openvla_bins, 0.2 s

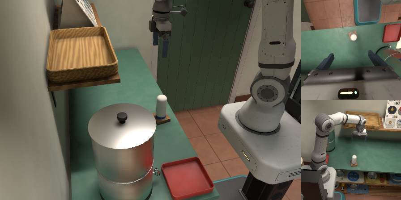R 39 -213 1011, -2 80 59, 27 58 -77, 110. Camera 797, 2 -80 -59

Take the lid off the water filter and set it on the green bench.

128 128 128 128 128 128 162
